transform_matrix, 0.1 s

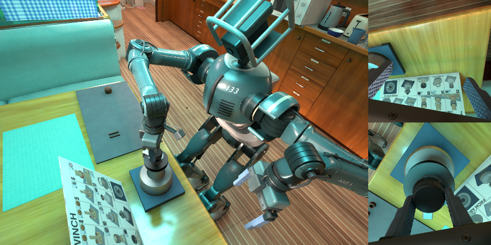R 431 54 210, 1 0 -100, 68 73 0, 45. L 317 358 254, 29 -18 -94, 50 86 -1, 110. Base. Camera 630 450 772, -45 -57 -68, -83 55 9
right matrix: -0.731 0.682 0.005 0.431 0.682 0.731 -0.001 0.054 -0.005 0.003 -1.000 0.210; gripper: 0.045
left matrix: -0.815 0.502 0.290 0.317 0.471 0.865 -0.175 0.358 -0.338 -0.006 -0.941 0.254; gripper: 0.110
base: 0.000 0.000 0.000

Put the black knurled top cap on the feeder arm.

right matrix: -0.399 0.917 0.007 0.431 0.917 0.399 0.005 0.054 0.002 0.008 -1.000 0.209; gripper: 0.035
left matrix: -0.815 0.502 0.289 0.317 0.471 0.865 -0.175 0.358 -0.338 -0.007 -0.941 0.254
